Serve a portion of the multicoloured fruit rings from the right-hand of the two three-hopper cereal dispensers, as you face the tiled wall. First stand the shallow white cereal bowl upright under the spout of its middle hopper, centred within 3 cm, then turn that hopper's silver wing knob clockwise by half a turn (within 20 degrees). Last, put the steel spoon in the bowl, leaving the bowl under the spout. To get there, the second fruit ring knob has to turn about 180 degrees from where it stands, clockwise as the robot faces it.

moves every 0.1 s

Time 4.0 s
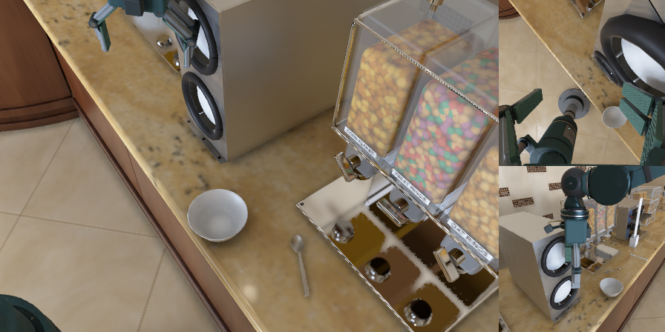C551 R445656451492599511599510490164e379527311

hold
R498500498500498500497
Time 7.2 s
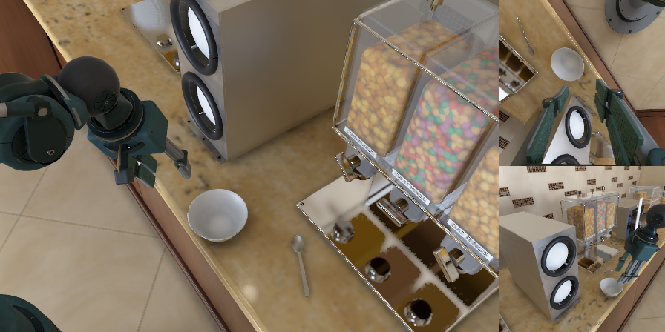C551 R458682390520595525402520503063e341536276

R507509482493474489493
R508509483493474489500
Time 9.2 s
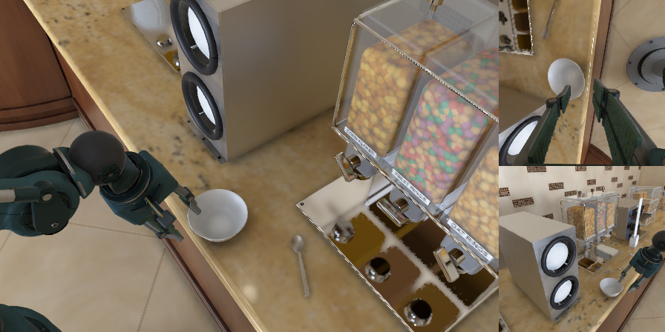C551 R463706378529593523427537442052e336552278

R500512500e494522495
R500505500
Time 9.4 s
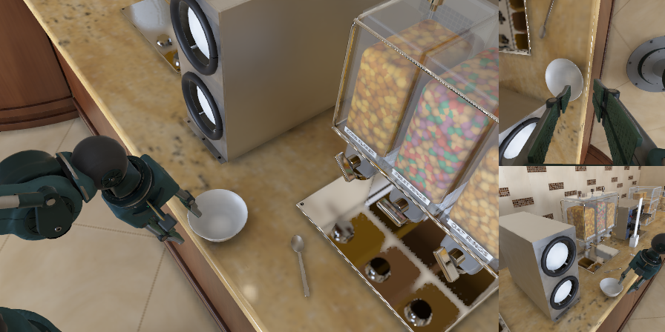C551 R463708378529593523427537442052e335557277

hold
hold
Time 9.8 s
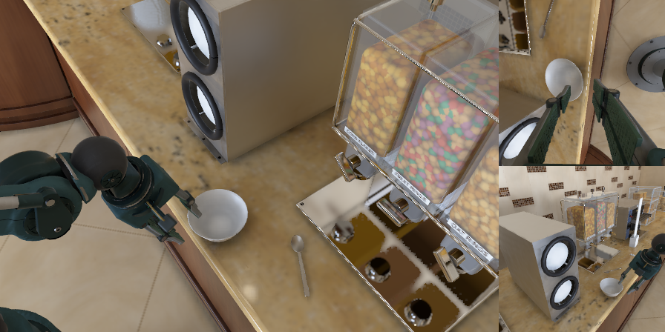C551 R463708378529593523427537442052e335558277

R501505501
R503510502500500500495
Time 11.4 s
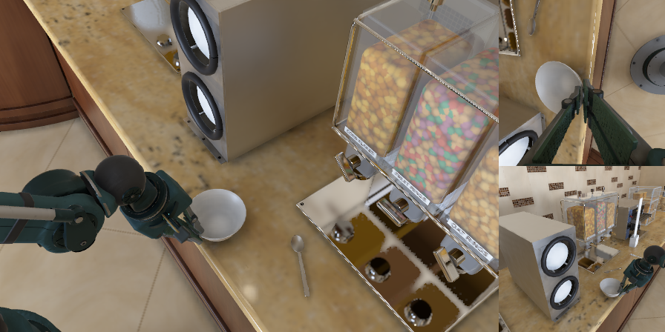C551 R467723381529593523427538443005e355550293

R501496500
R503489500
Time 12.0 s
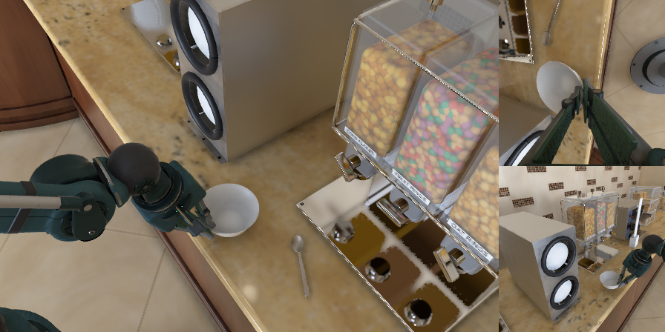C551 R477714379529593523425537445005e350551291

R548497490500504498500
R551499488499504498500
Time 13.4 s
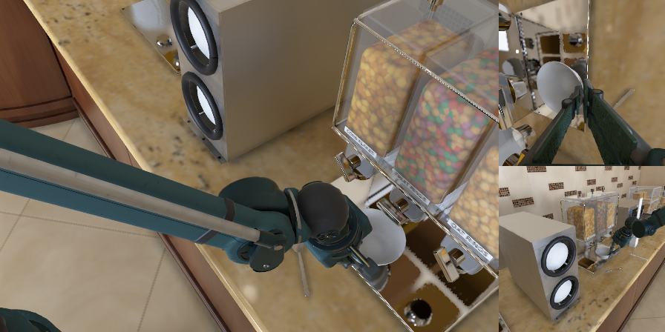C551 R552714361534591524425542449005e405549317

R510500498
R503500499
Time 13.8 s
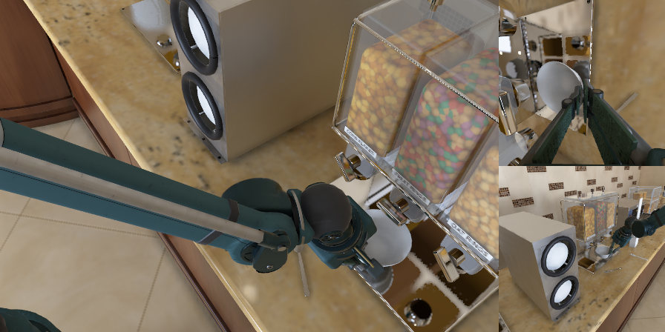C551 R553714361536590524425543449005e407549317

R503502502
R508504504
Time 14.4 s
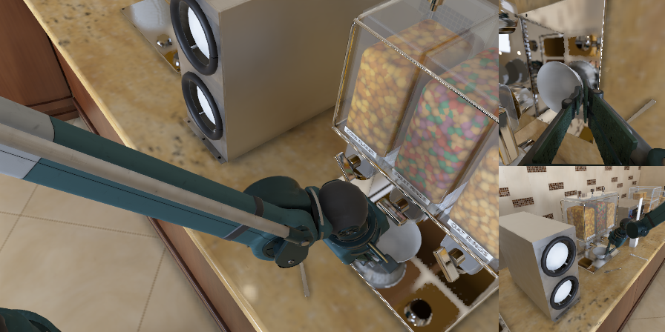C551 R561719365535591523425542449005e416552320

R507507504
R503504502
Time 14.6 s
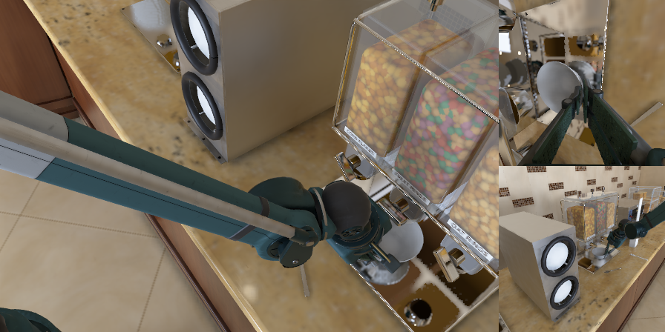C551 R562720366536590524425543449005e419552321

hold
hold
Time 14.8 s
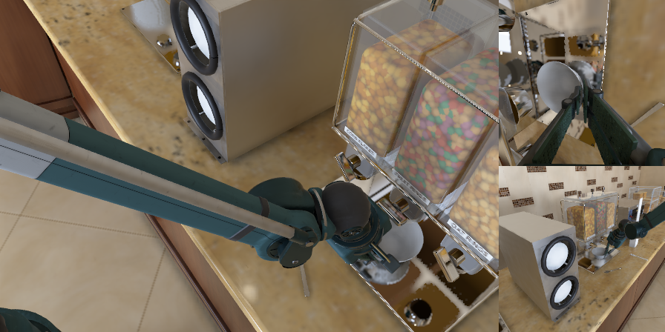C551 R562720366536590524425543449005e419552321

hold
R500500500500500500524
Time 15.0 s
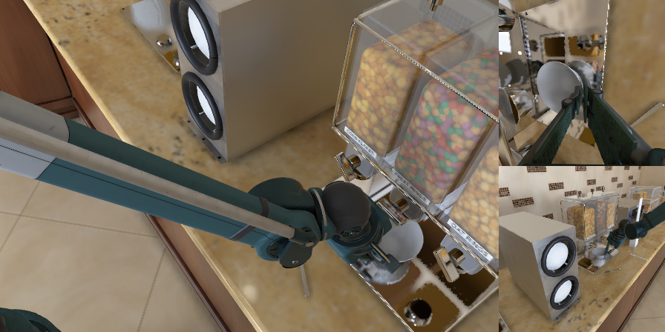C551 R562720366536590524425543449005e419552321

hold
hold
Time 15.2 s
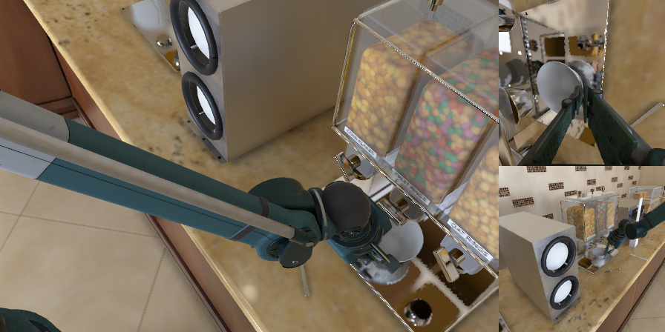C551 R562720366536590524425543450010e419552321

hold
hold
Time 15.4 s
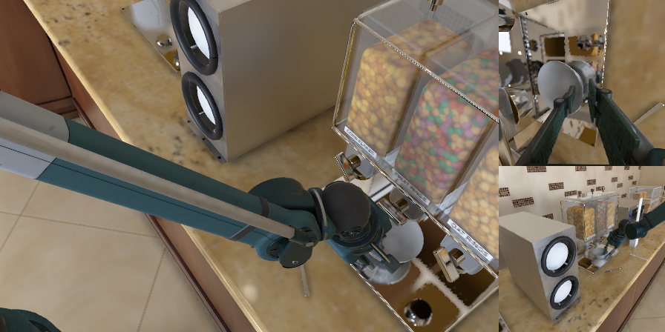C551 R562720366536590524425543449030e419552321

hold
hold
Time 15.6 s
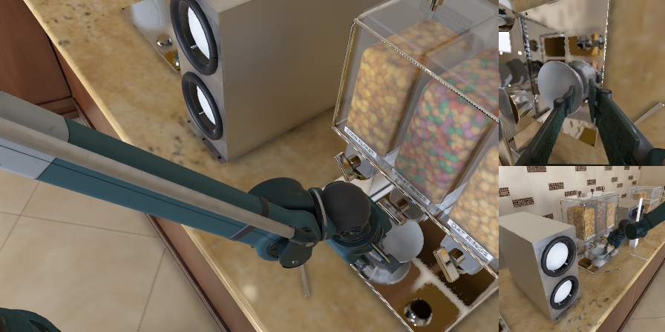C551 R562720366536590524425543449030e419552321

hold
R498495499
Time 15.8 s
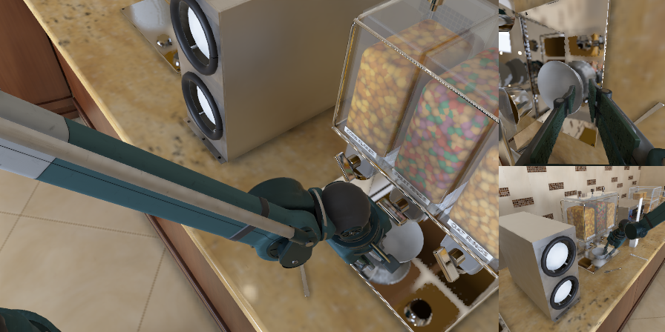C551 R562720366536590524425543449030e419552321

R496489497
R492481494502500499500
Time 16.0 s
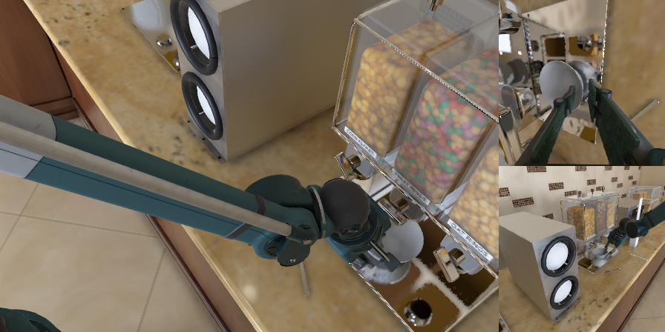C551 R561717365536590524425543450030e417552320

R490478493505499498506
R488479493509498495500
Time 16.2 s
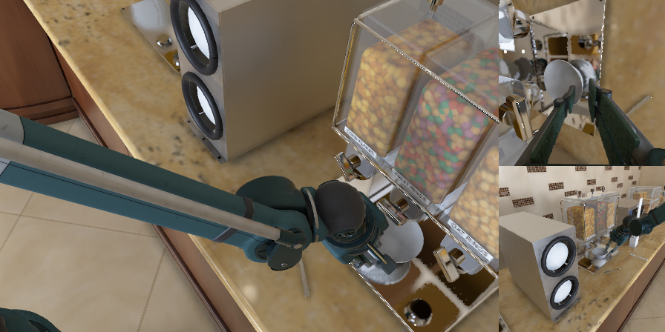C551 R558711363537588528427547451030e410550318

R491484495512498492511
R490486494514498489500
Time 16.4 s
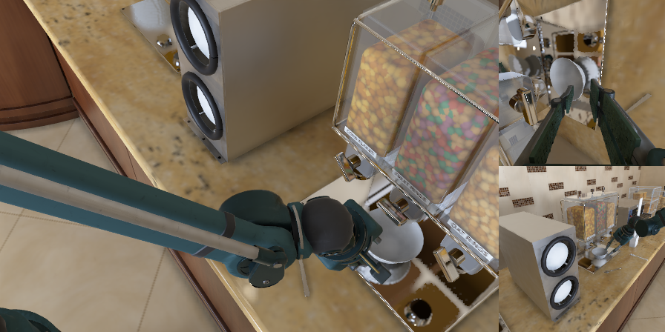C551 R556708362543582537431556455041e405549316

R491487494515499488508
R490487494515500487500
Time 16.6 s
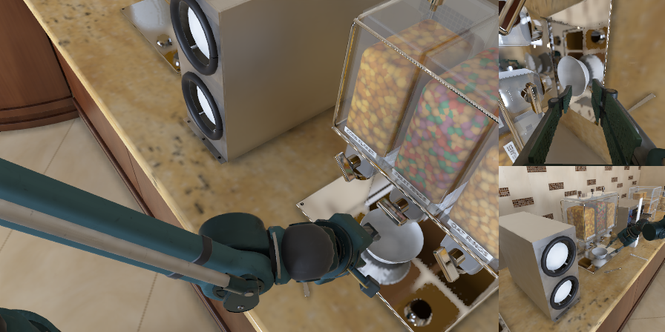C551 R554705361550573546437567462046e401548314

R491488495514500487503
R493488496513501486500
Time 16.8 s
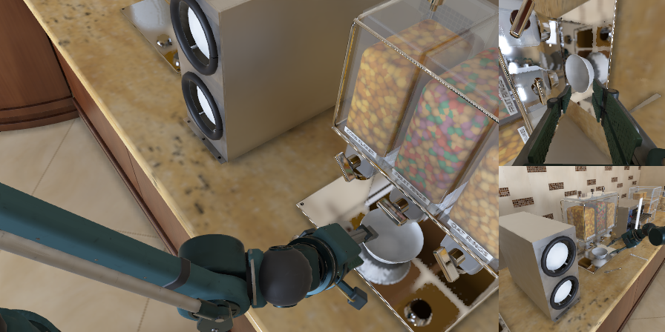C551 R552702360557562553445577469049e399548313

R496488497512502486500
R498488500512502486500
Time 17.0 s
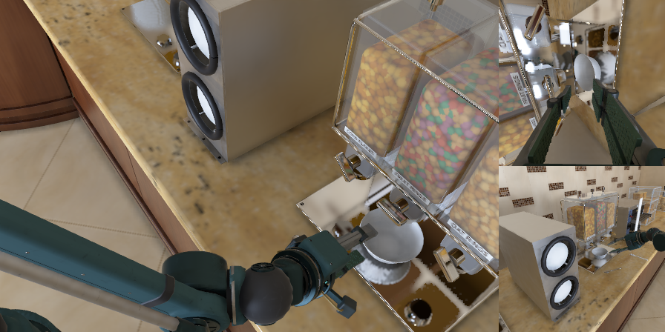C551 R551699359565551557453585478049e399548312

R501488501512502486500
R503488502511502486500
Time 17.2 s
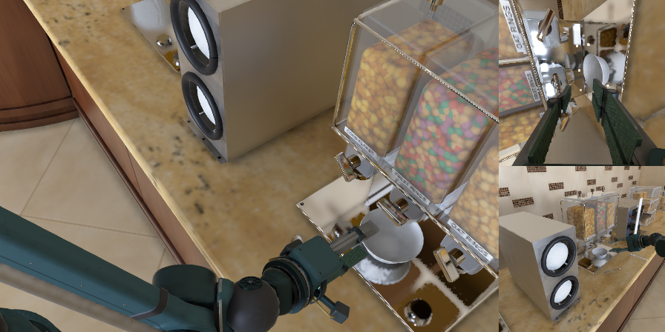C551 R551697359571538560463592486049e404549312

R503487503510503487500
R503488503510504487500
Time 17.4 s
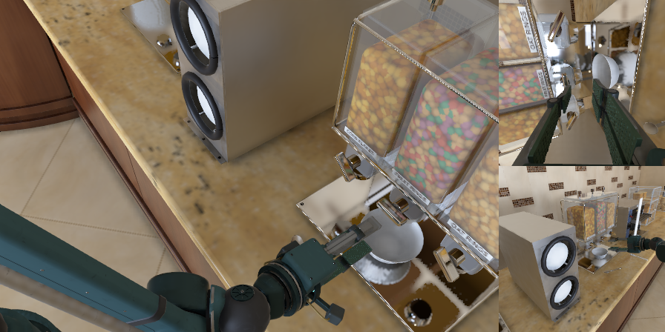C551 R552694360575529560469595492049e410550312

R502488503510504488500
R503488503510504490500
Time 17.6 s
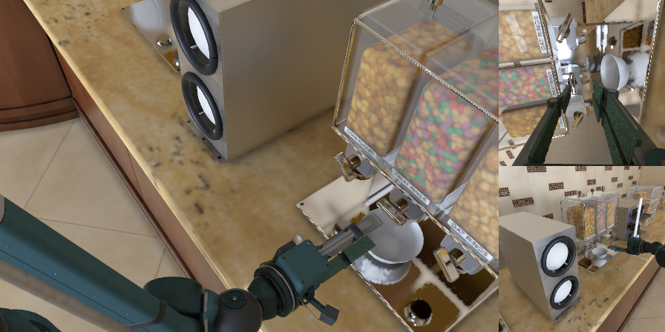C551 R553691361580515559480598502049e417552313

R503489503509504491500
R503492501506503493500
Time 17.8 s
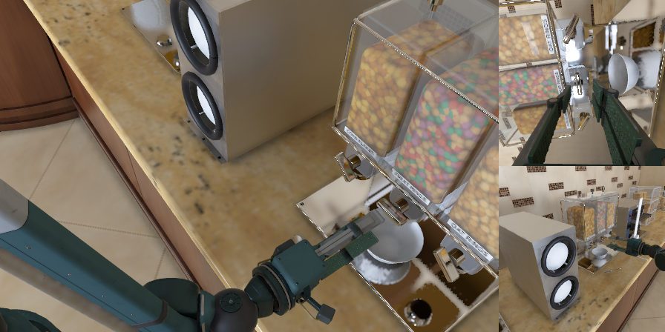C551 R553689361582506556487599509049e423553314

R502495501504502496500
R500498501
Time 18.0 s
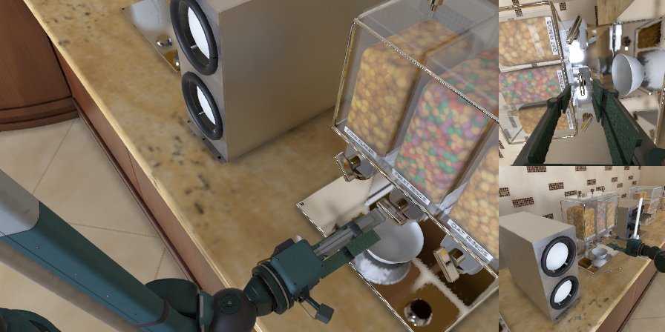C551 R553688361583503555489599511049e426554315

hold
hold
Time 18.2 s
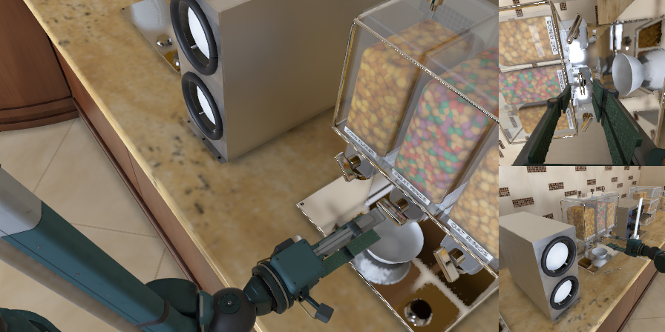C551 R553688361583503556489599511049e426554315

R503500502
R506500503500500499497
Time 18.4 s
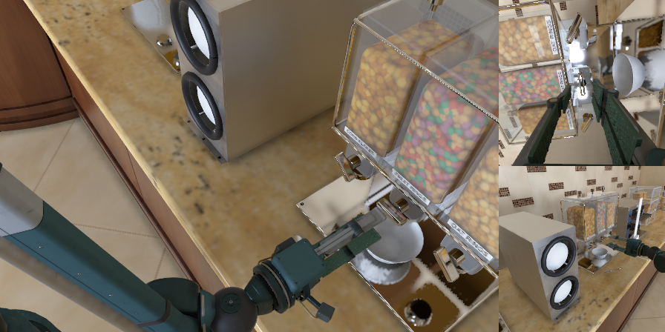C551 R554688362583503556489599511049e427555315

R511500506
R515500509499500499500
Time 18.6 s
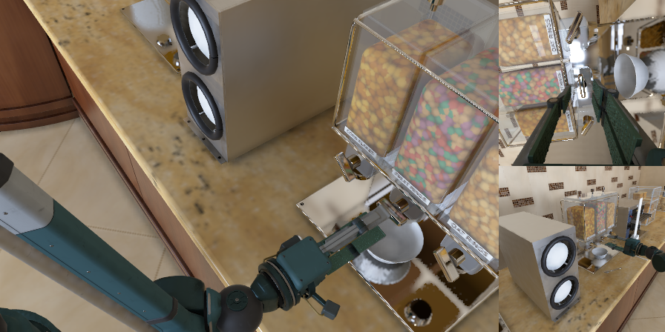C551 R557688363583502556490599511049e429555315

R516500510
R514500509500500500486
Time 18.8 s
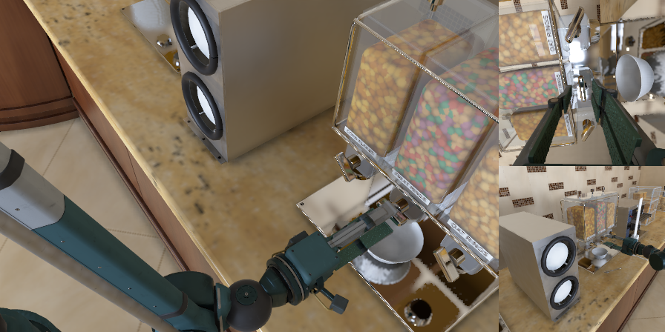C551 R561688365583502556490599510042e430556316

R510501507
R506501504
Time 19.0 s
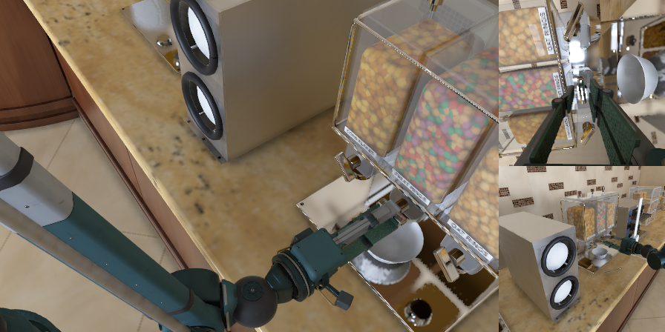C551 R562688367583502556490599511035e431556317

R503500501
hold
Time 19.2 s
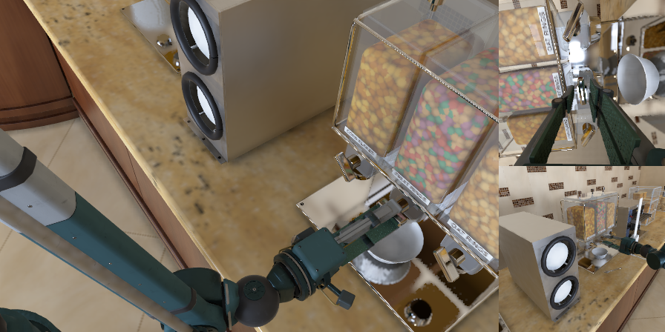C551 R563688367583502556490599511035e432557317

R500500500500500500465
hold
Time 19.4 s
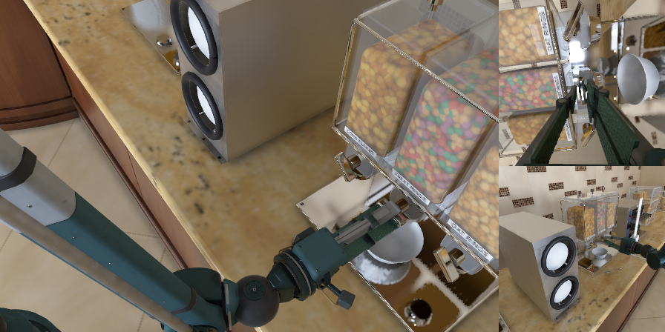C551 R563688367583502556490599511015e432557317

hold
hold
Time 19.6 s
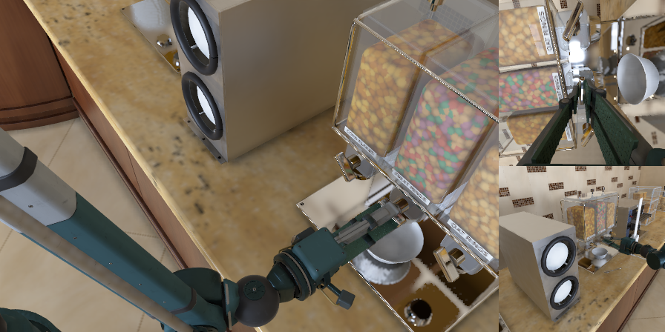C551 R563688367583502556490599511014e432557317

hold
hold
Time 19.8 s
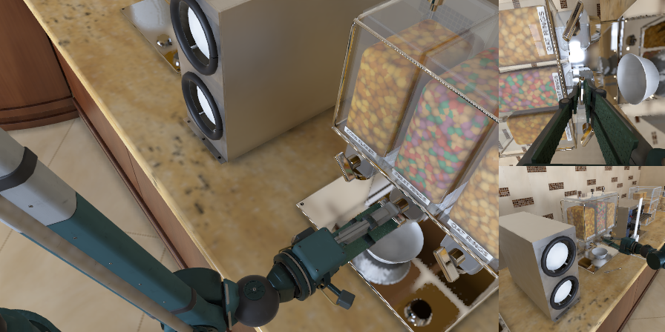C551 R563688367583502556490599511014e432557317

R500499499509501506500
R500499499520501514500
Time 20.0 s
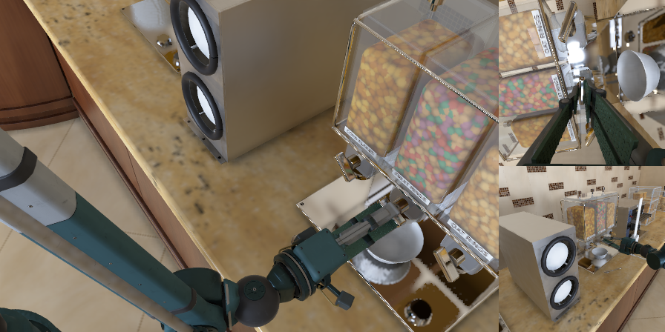C551 R563688367583502556486598516014e432557317

R500499499529501520500
R500500499535502524500
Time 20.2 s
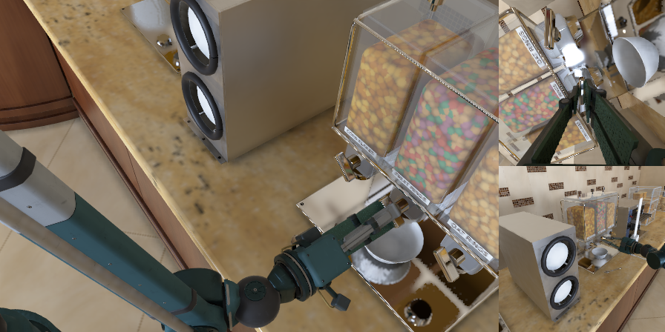C551 R563688367583502556468584543014e432556317

R500500500537502525500
R500500500537502526500
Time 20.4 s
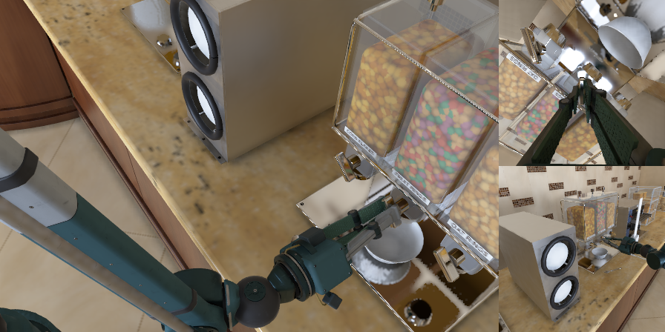C551 R563688367583502556455561565014e432557317

R500500500537502526500
R499501500537502526500
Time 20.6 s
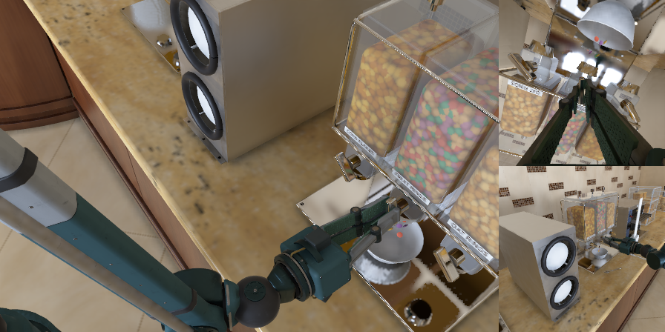C551 R563688367583502556446529579014e432557317

R499501500537502526500
R499501500537501526500
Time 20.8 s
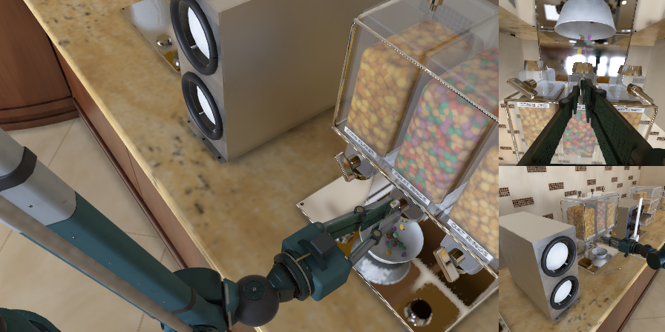C551 R563688367583502555445494583014e432557317

R499501501537501526500
R499501501537501526500
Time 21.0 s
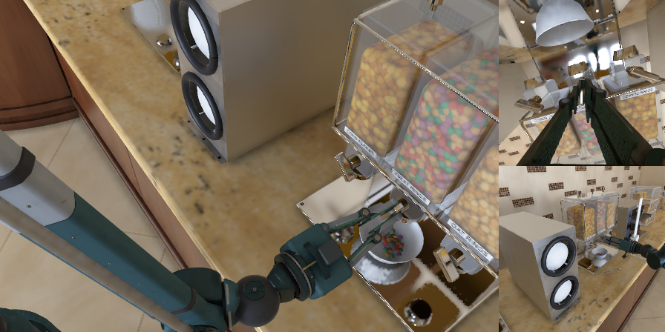C551 R563688367583502555450460577014e432556317

R499501501538501526500
R499501501538501526500
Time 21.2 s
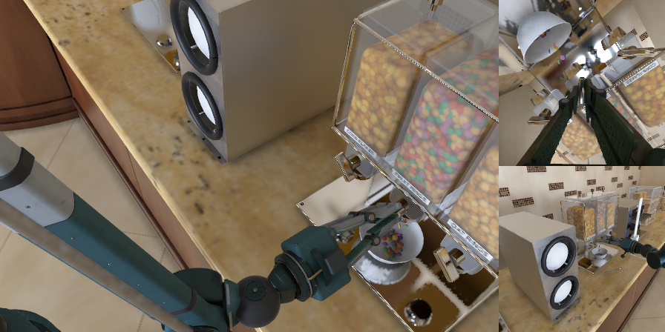C551 R564688366583503556462430560014e431556317

R498501502537502525500
R498500502537502525500
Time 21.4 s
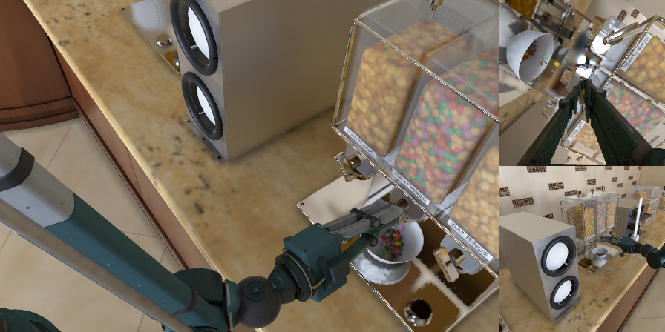C551 R564688366583503556478410537014e431556317

R498500502536502524500
R498500502527501518500
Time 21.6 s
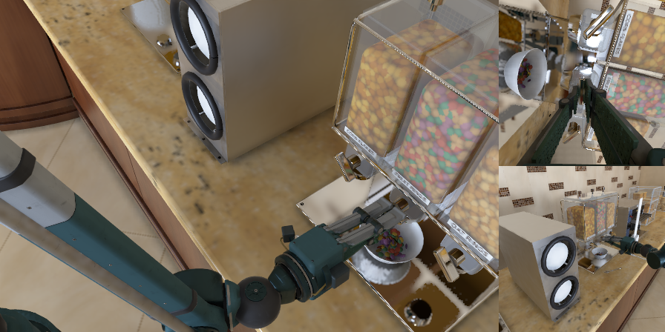C551 R564688366583503556495401512014e432556317

R498500502516501511521
R498499502508501505500
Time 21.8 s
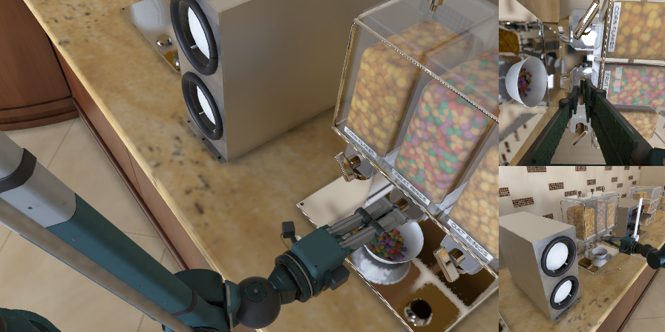C551 R564688366583503556501400504014e432557317

hold
hold
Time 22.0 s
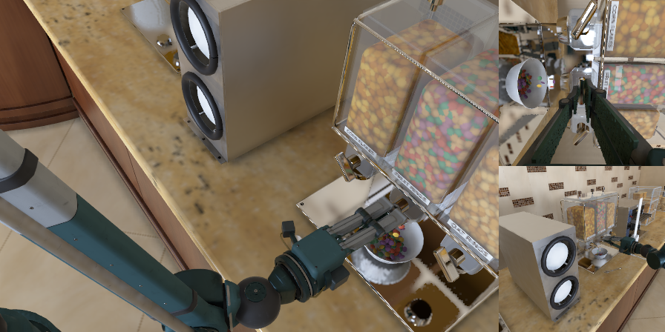C551 R564688366583502556502400501014e432557317

hold
hold
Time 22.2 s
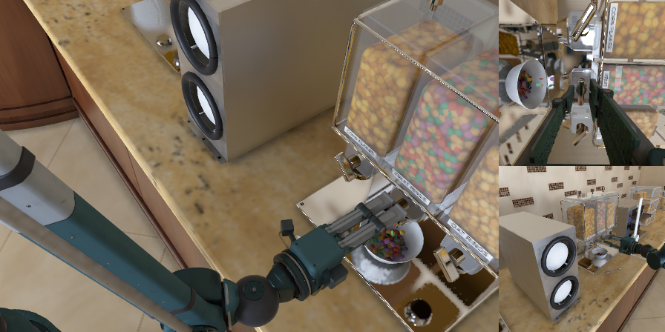C551 R563688367583502555502400501035e432556317

hold
R500500500500500500500
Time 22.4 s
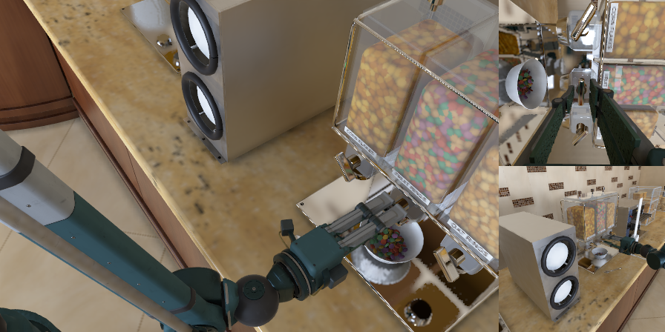C551 R563688367583502555502400501035e432556317

hold
hold
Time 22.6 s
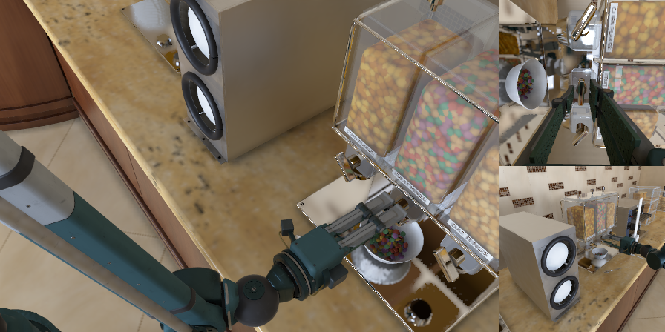C551 R563688367583502555502400501035e432556317

hold
hold
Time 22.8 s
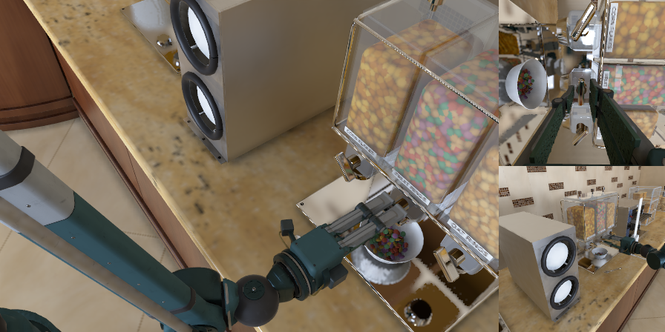C551 R563688367583502555502400501035e432556317

hold
hold
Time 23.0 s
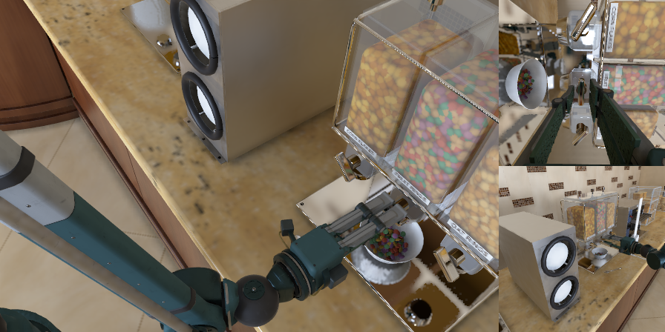C551 R563688367583502555502400501035e432556317

R497500498
R493501496
